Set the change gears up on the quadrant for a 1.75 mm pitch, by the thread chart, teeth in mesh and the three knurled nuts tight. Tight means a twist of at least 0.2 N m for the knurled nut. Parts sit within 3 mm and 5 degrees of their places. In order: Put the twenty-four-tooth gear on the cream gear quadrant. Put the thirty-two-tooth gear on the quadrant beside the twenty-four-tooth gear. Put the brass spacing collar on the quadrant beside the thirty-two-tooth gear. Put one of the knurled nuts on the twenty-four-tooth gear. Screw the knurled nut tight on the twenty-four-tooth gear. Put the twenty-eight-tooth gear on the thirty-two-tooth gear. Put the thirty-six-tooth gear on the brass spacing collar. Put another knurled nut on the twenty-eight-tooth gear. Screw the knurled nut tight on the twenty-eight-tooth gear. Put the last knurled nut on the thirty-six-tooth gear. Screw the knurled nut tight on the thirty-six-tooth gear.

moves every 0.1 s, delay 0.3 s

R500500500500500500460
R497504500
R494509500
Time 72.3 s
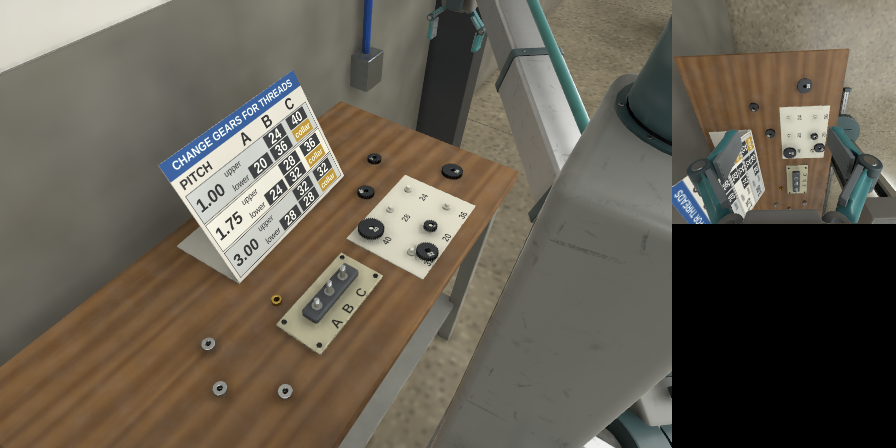C547 R564625508500600500582500442096e566575484

R486520500
R477533499
R468545499
R463553499
R460557499
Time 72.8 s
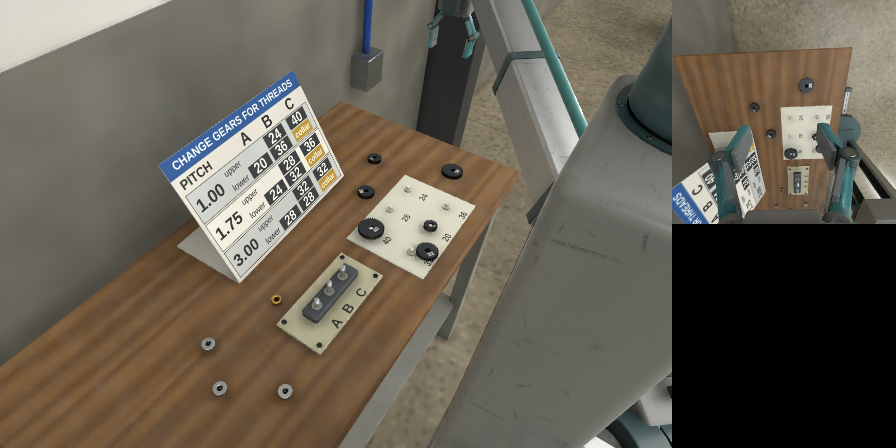C547 R562629508500600500582500442069e565577484

R459559498
R459560498
R458560498
R460560499
R460561498
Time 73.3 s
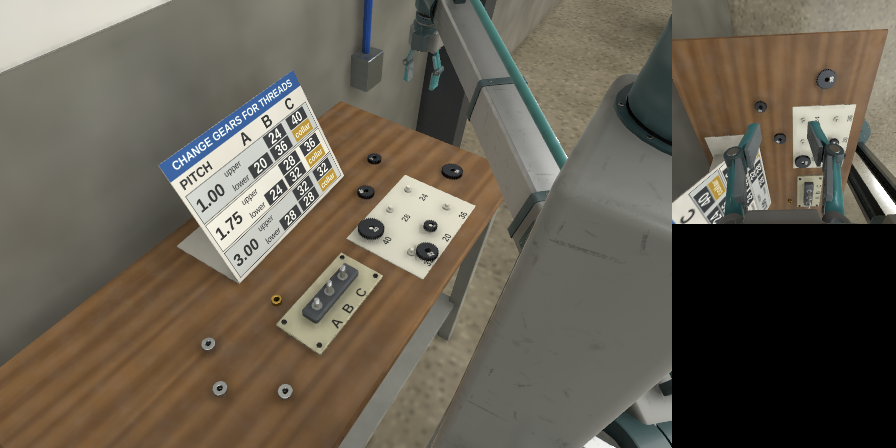C547 R547649507500600500582500442056e553595483

R463562499500499500500
R466562499
R472558499
R478552499
R485540499
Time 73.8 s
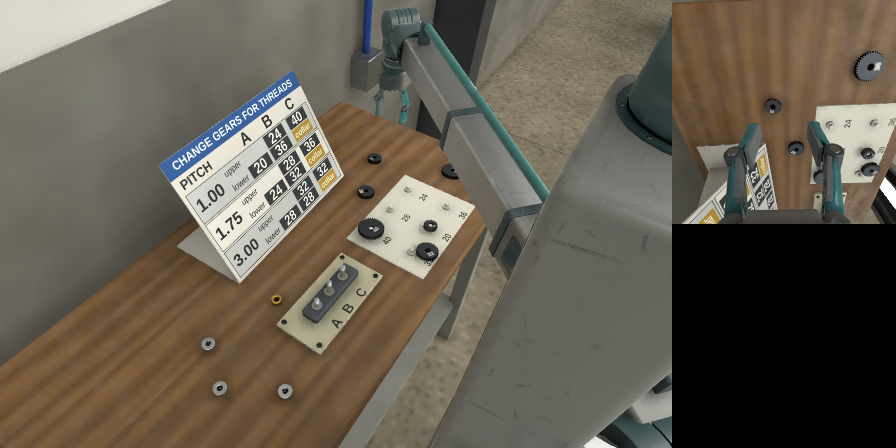C547 R533671506500600500582499442056e539616482

R492529499
R497518500
hold
hold
hold
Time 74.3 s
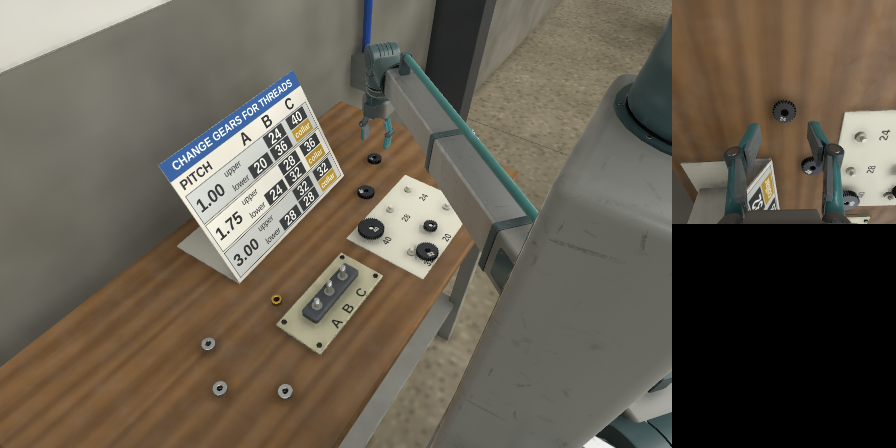C547 R525691506501600500582499443056e531633482

R500500500
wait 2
R500503500
R500508500
R501515499
R501522499
R501525499
R501525500
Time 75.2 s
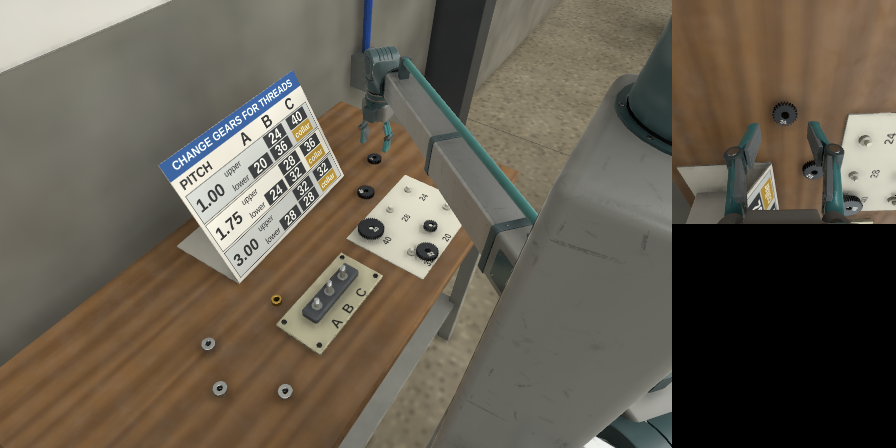C547 R524693506500600500582499443056e531636482

R501520500
R501515500
R500510500
hold
hold
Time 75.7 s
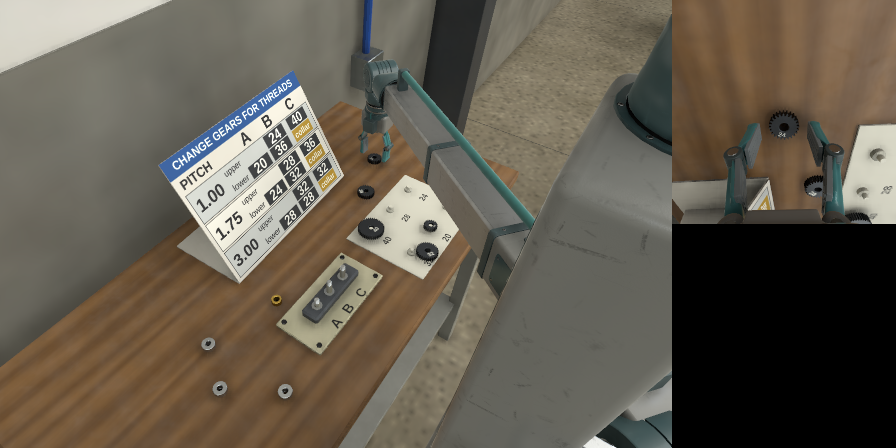C547 R525702506500600500582499443056e531643482

R500500500500500500472
hold
hold
hold
hold
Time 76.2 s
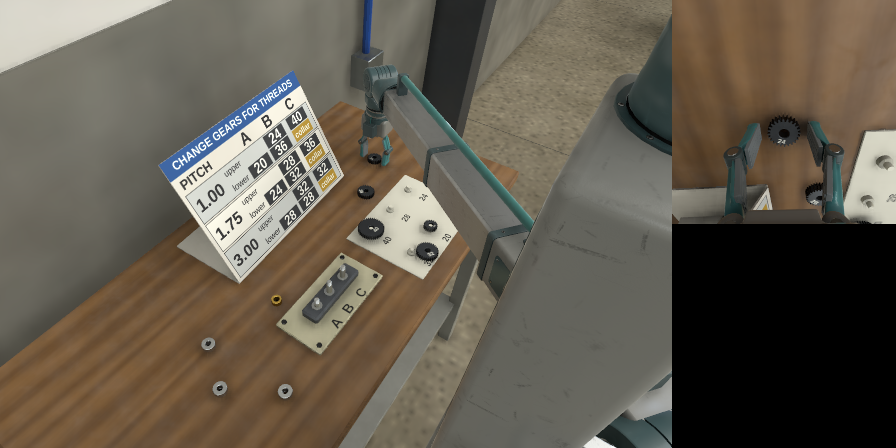C547 R525705506500600500582500443056e531646482

hold
hold
hold
R500493500
R500484499
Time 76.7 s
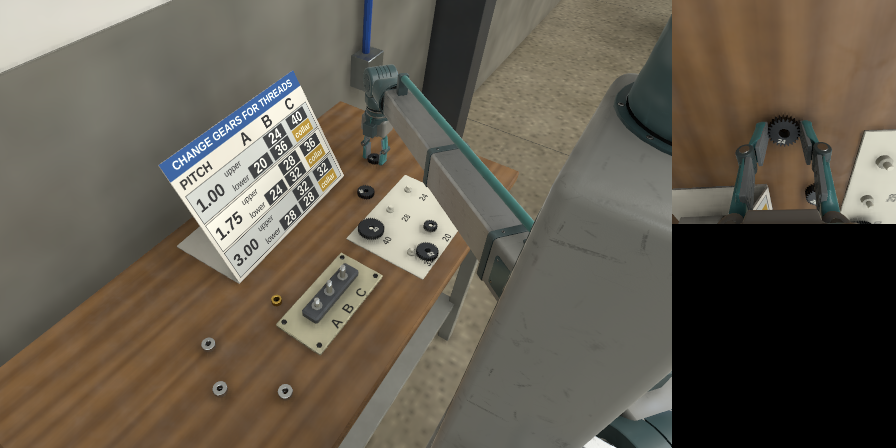C547 R525704506500600500582500443038e531646482

R497471492
R495461482
R489459465
R485461450
R482470438
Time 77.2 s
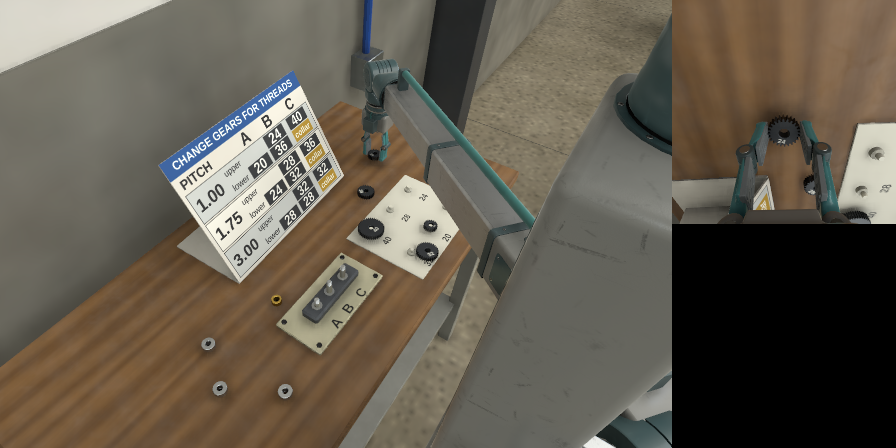C547 R525699505500600500582500443038e531642482

R480477432
R480483430
R479487429
R479490428
R478492427
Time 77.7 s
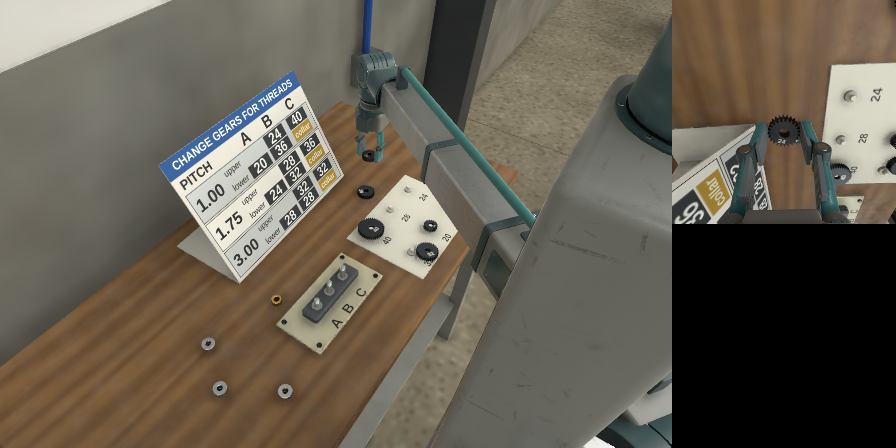C547 R519686484501600500582500443038e527630463

R479495427
R479496428
R479497428
R479498428
R478499427
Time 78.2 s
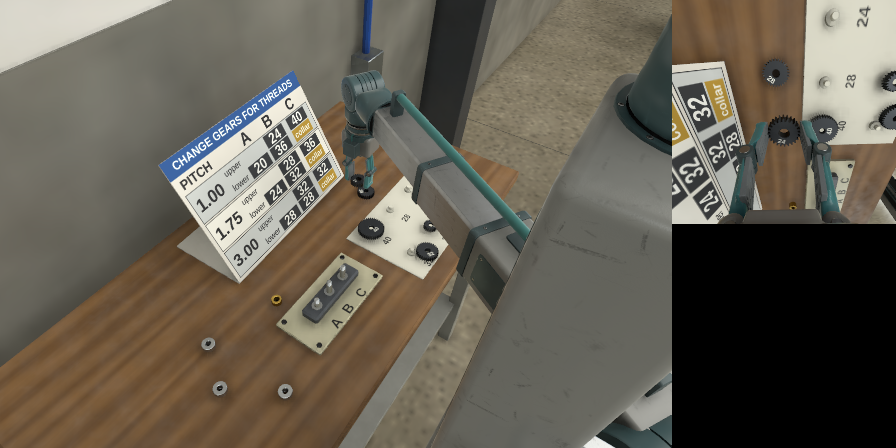C547 R511683456501600500582500443038e521626436

R478499427
R479500427
R479500428
R479500428
R479500428
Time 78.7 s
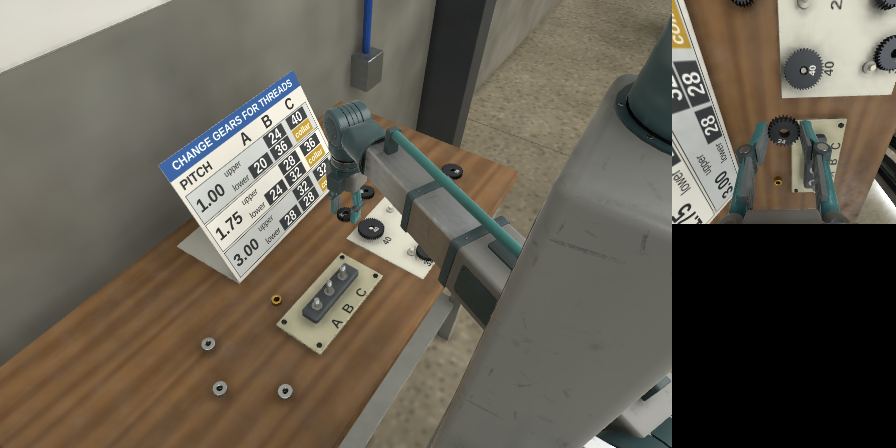C547 R503682427501600500582500443038e516626409

R479500428
R480502430
R482505438
R485509448
R490512465
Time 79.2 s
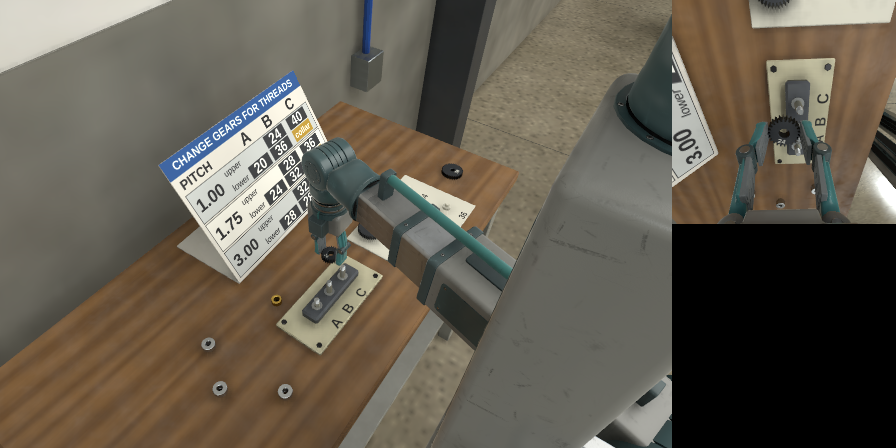C547 R495682402501600500582500443038e511626382

R494513479
R497510490
hold
hold
hold
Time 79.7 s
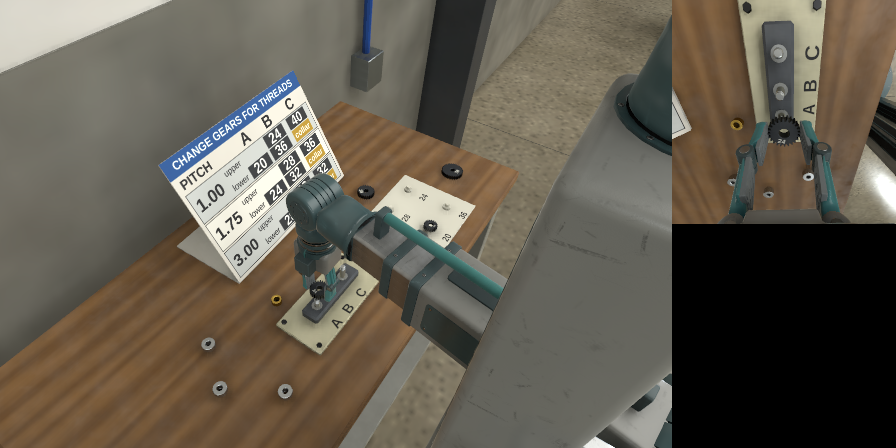C547 R490686382501600500582500443038e508629365

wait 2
R499502501
R499504501
R498506501
R498506501
R498506501
R498506501
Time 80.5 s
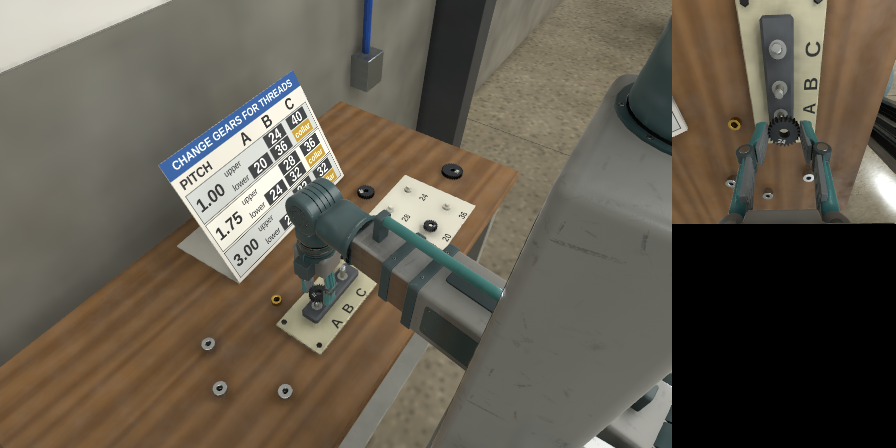C547 R490687382500600500582500443038e507631365

R498506500
R499506500
R499506500
R500506500
R500506500
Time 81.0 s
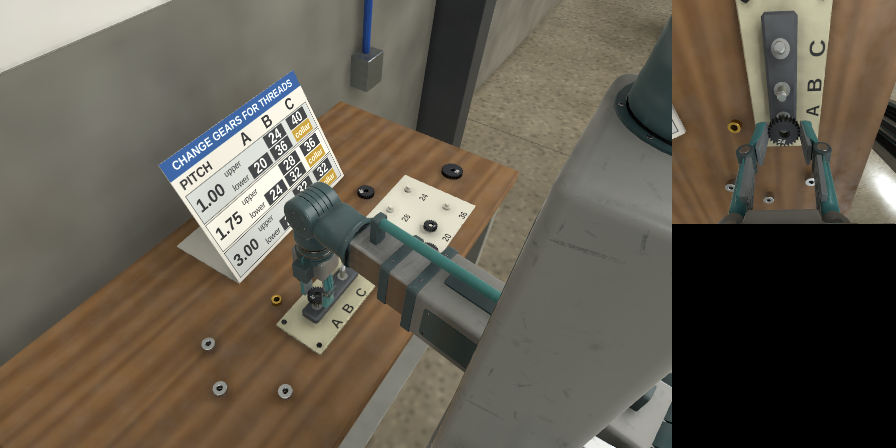C547 R489690382500600500582499443038e507633365

R500506500
R500506500
R500506500
R500507500
R500507500
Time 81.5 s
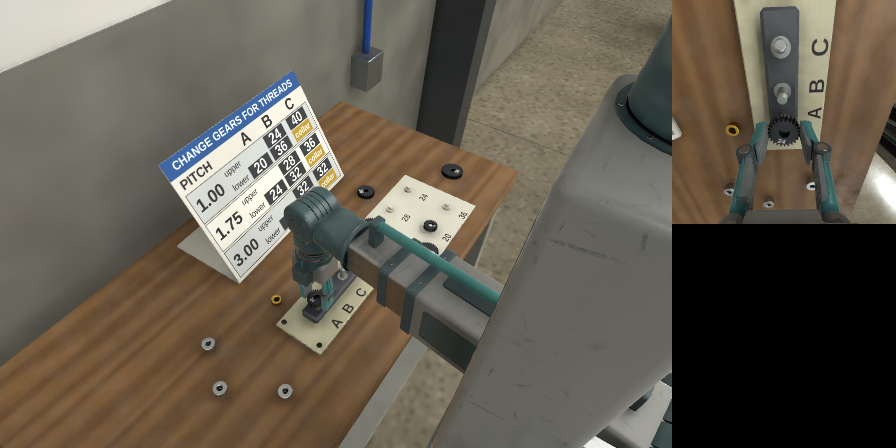C547 R489692382500600500582499443038e507635365

R500507500
R500506500
R500506500
R500505500
hold
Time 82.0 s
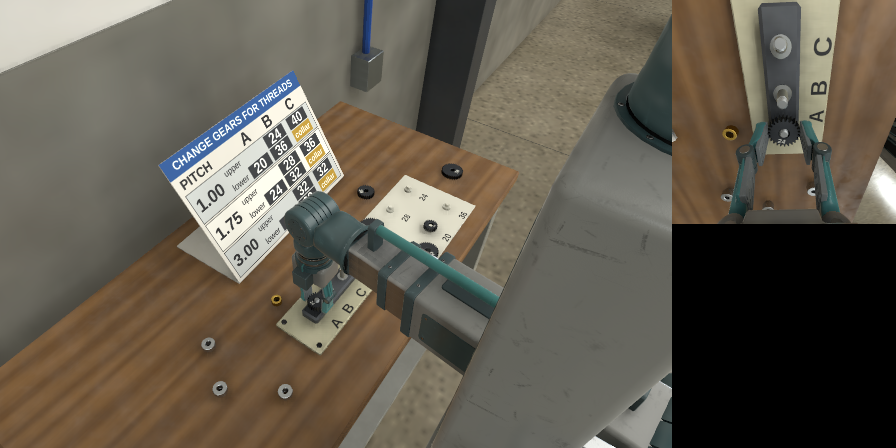C547 R489695382500600500582499443038e506637365

hold
R500502500500500500514
R500502500500500500509
hold
hold
